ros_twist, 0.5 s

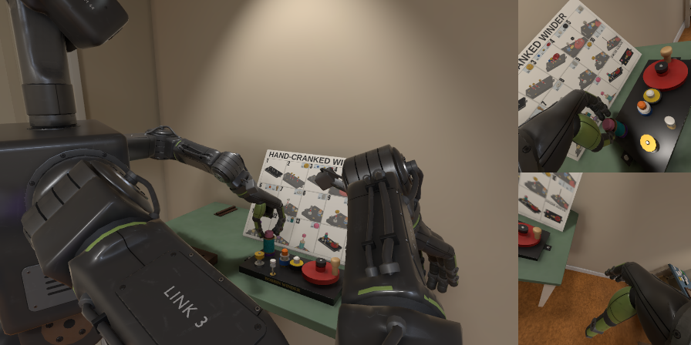R 433 -332 967, -1 0 -100, 100 1 -1, 96, tips 15 -12 123, 21 106 124, 4 106 125, -13 107 122, -28 104 102. L 488 109 884, 4 1 -100, -99 11 -4, 28, tips 14 -23 124, 23 -66 125, 6 -66 125, -10 -42 56, -22 -42 51. Base. Camera 17 -589 1264, 52 82 -24, 85 -53 -1

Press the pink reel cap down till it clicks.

right_twist: {linear: {x: 0.000, y: 0.000, z: 0.000}, angular: {x: 0.00, y: 0.00, z: 0.00}}
right_gripper: {position: 0.096}
right_thumb: {thumb_x: 0.000, thumb_y: 0.000, thumb_z: 0.000}
right_index: {index_x: 0.000, index_y: 0.000, index_z: 0.000}
right_middle: {middle_x: 0.000, middle_y: 0.000, middle_z: 0.000}
right_ring: {ring_x: 0.000, ring_y: 0.000, ring_z: 0.000}
right_little: {little_x: 0.000, little_y: 0.000, little_z: 0.000}
left_twist: {linear: {x: -0.002, y: 0.001, z: 0.029}, angular: {x: -0.02, y: -0.11, z: 0.00}}
left_gripper: {position: 0.031}
left_thumb: {thumb_x: 0.000, thumb_y: -0.006, thumb_z: 0.000}
left_index: {index_x: 0.000, index_y: 0.000, index_z: 0.000}
left_middle: {middle_x: 0.000, middle_y: 0.003, middle_z: 0.000}
left_ring: {ring_x: 0.000, ring_y: 0.002, ring_z: 0.009}
left_little: {little_x: 0.001, little_y: 0.001, little_z: 0.009}
cmd_vel: {linear: {x: 0.000, y: 0.000}, angular: {z: 0.000}}
